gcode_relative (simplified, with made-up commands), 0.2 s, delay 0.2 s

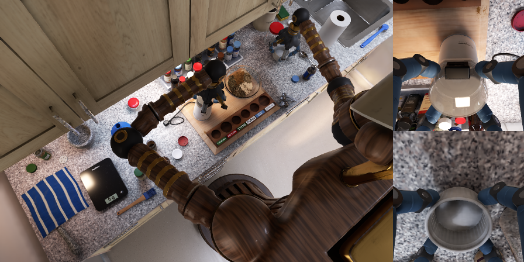R 617 -685 36, 0 1 -100, 66 -75 -1, 81, tips 0 -49 178, 50 0 178, 0 51 178, -51 0 178. L 573 -65 212, 10 0 -99, -66 75 -7, 75, tips 0 45 178, 45 -2 177, -2 -50 179, -49 0 179. Base. Camera 171 337 1333, 25 -23 -94, -60 -80 3

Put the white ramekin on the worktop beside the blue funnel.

T1 G91 G1 X0.0 Y0.0 Z0.0 A0.0 B0.0 C0.0 S66.1
T2 G91 G1 X1.7 Y-0.2 Z-3.6 A0.2 B2.4 C0.0 S60.0
